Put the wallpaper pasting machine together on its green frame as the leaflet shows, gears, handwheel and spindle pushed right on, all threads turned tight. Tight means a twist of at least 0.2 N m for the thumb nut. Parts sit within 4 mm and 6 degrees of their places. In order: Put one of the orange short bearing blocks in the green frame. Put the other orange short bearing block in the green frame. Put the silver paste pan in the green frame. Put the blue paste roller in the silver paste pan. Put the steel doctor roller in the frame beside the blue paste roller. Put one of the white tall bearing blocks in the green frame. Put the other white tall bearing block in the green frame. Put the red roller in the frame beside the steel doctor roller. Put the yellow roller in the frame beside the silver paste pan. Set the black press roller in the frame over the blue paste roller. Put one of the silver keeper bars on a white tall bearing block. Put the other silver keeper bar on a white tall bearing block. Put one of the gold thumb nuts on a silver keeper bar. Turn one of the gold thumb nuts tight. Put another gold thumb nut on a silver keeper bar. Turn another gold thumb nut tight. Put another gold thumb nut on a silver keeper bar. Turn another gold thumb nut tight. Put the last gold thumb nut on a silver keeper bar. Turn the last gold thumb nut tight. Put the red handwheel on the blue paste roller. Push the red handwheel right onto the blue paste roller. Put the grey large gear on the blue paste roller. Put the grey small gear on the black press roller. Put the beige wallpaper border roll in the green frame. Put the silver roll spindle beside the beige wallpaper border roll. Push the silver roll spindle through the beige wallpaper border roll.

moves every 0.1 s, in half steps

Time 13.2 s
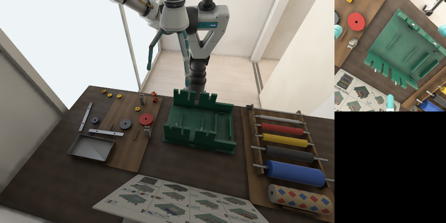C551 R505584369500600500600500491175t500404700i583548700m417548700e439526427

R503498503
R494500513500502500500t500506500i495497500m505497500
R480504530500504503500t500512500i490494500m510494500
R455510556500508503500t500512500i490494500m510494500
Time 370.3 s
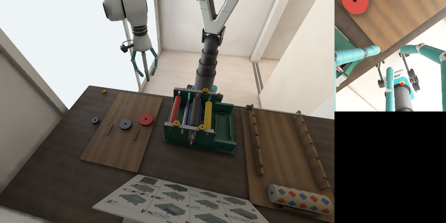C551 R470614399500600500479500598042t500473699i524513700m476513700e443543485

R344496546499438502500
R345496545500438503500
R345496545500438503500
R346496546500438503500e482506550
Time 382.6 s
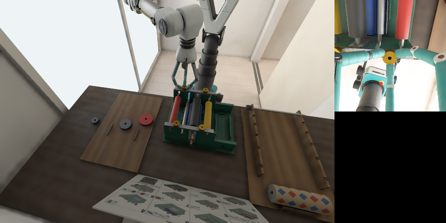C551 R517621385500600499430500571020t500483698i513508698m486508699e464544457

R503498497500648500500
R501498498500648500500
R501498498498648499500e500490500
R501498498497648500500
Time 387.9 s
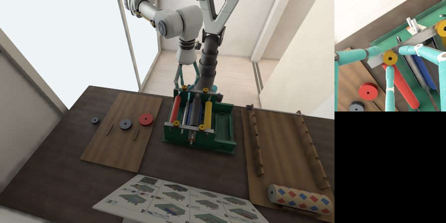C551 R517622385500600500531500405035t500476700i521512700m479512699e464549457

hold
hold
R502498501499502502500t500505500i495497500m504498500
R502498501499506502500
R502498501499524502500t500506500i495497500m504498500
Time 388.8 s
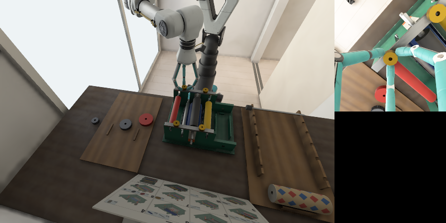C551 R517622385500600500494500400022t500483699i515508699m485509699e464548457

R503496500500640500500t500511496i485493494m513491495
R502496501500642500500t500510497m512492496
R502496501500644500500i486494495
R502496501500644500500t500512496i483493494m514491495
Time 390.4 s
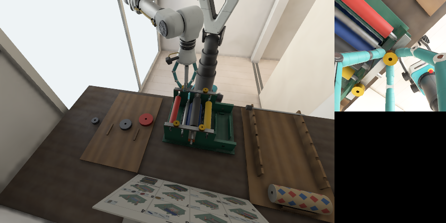C551 R517622385500600500512500599021t500484699i514508699m485508699e465543457

R503496500500644500500t500510497i485493495m513491495
R503496500500644500500t500512496i483492494m515490494
R503496500500644500500t500509497i486494495m512492495
R503496500500644500500t500511497i484493494m514491495
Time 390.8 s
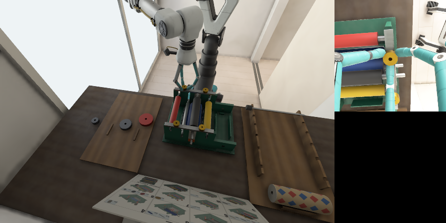C551 R517622385500600500573500568021t500484698i514508699m485508699e465542457

R503496500499644502500t500509498i486494495m512492496e503488500
R504496501499644502500t500510497i484493494m513491495
R504496501499644502500t500512496i482492493m515489494
R503496500500644500500t500513495i480491492m517488492
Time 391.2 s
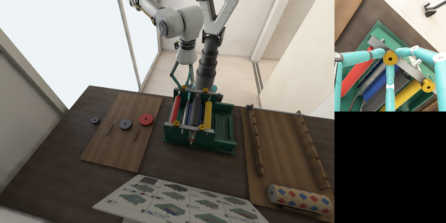C551 R517622385500600500599500485020t500484699i514508699m485508699e465540457

R503496500500636500500t500514495i479490492m518488492
R503496500500600500500
Rt500512496i481491493m516490494
Rt500514496i479490492m518489493
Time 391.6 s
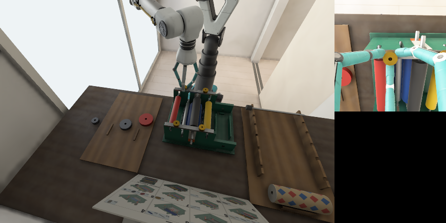C551 R517622385500600500574500433020t500484698i514508699m486508698e466538457

hold
Rt500514495
Rt500512496i483492493m515490494
Rt500506498i491496497m508495497
R502496501500498500500t500500501i499500500m501500500
R502496501500484500500t500499500i501500500m499500500e500498500
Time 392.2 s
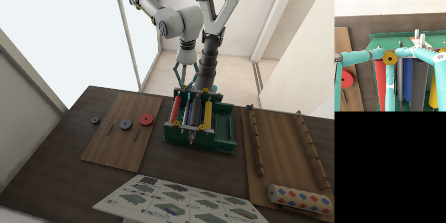C551 R517622385500600500571500429022t500483699i515508699m485508699e466538457

R502498501500464500500t500499500i501501500m499501500
R502498501500432500500t500498499i501501499m498501499
R504498501500396500500t500497500i502501500m498501500
R503498503500368500500t500497500i503501500m497502500
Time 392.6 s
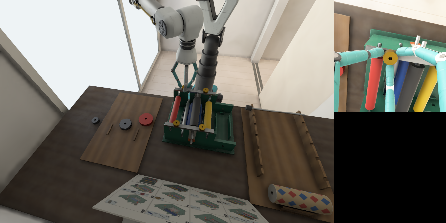C551 R517622385500600500585500447026t500481699i517510699m483509698e466539457

R502498501500354500500i503501500
R502498501500348500500t500498500i502502500
R502500501500346500500m499501501e500514497
R504498501500346500500i501501500m499501501
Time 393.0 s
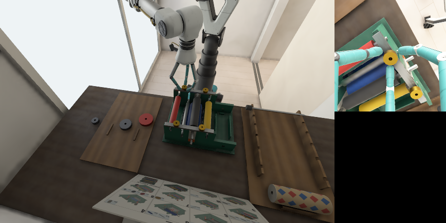C551 R517622385500600500594500535033t500477699i520512699m481511699e465541457

R504498501499346502500t500499500
R504498501499346502500
R502500501500346500500
R502498501500346500500
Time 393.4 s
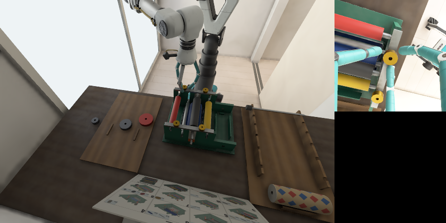C551 R517622385500600500535500594035t500476699i521512699m480512700e465543457

R502498501500346500500
R503496500500346500500
R504498501500346500500e500504500
R504498501500346500500
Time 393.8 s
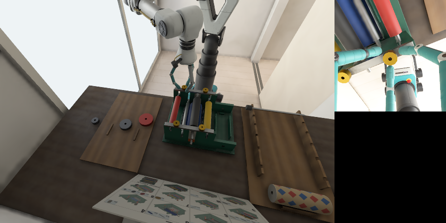C551 R517622385500600500451500587035t500476699i521512699m480512700e465545457

R504498501500346500500
R503498503500346500500
R502498501500346500500
R502498501500346500500
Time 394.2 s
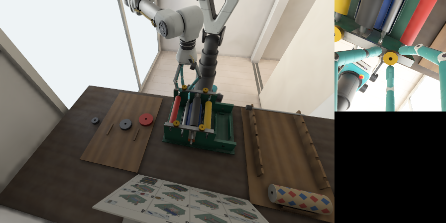C551 R517622385500600500405500531035t500476699i521512699m480512700e464546457

R502498501500346500500
R502498501500346500500
R503498500500346500500
R503498500500346500500
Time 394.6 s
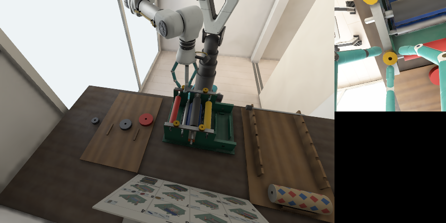C551 R517622385500600500421500439035t500476699i521512699m480512700e464547457

R504498501500346500500
R504498501500346500500e500502500
R504498501500346500500
R502498501500370500500
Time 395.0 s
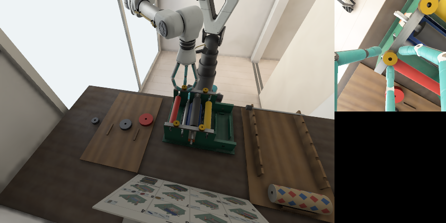C551 R517622385500600500495500400035t500476699i521512699m480512700e464548457

R502498501500416500500
hold
hold
hold
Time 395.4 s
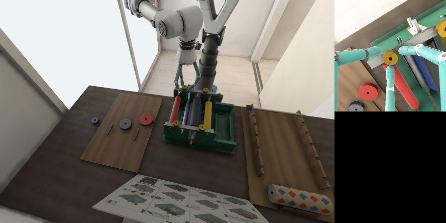C551 R517622385500600500530500405035t500476699i521512699m480512700e464548457

hold
R503498500499502502500t500501501i498499500m502498500
R503498500499508502500t500504501i496498500m504497500
R504498501499524502500t500504500i496498500m504497500
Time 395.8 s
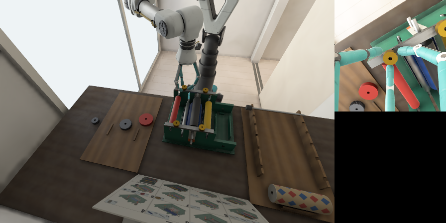C551 R517622385500600500529500404029t500479700i518510699m483510700e464548457

R504496501500546500500t500506500i496498500m505498500
R503498503500580500500t500501500i500499500m501500500
R502498501500610500500t500505498i495497498m506497498
R502498501500630500500t500510496i488493495m512492495
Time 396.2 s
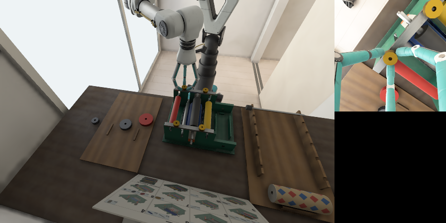C551 R517622385500600500493500400024t500482699i516509699m485510700e464548457

R503498500500640500500t500515495i481490493m519488492
R503496500500642500500t500511496i484492494m515490494
R503496500500644500500t500509497i486494495m512491495e500492500
R503496500499644502500t500511497i485493495m514490495
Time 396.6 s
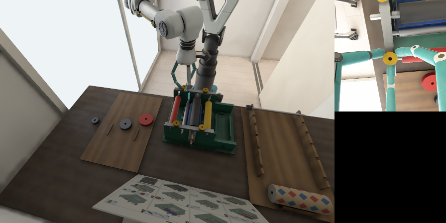C551 R517623385500600500425500434021t500483698i515507698m487509699e464548457

R503496500499644502500t500510497i487495496m512491495
R504496501499644502500t500511497i486494496m513491495
R503496503500644500500t500510497i487495496
R502498501500644500500
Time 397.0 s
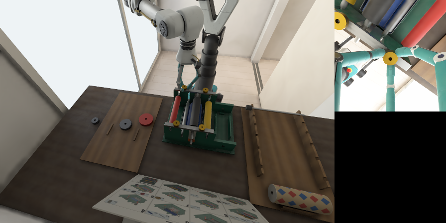C551 R517622385500600500402500518021t500484698i515508699m486509699e465546457

R502498501500644500500t500511497i484493494m515490494
R502498501499644502500t500509497i486494495m513491495e500488503
R502496501499644502500t500510497
R503496500499644502500t500512496i484493494m516489493
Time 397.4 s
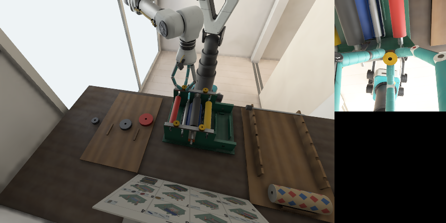C551 R517623385500600500445500583021t500483699i515508699m486509699e465545457

R503498500500644500500t500509497i487494495m513491495
R502498501500644500500t500510497i486494495m514491494
R502496501499644502500t500509498m513491495
R502496501499644502500
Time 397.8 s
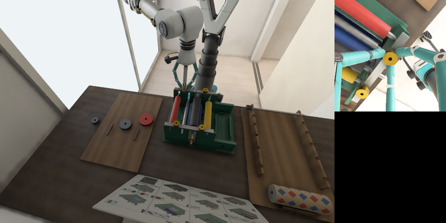C551 R517623385500600500522500598021t500483699i515508699m486509699e465543457

R502496501499644502500t500511497i485493495m515490494
R502498501500644500500t500509497i487494495m513491495
R502498501500644500500t500510497i486494495m514490495e500486503
R502498501500644500500t500512496i483492494m516489493
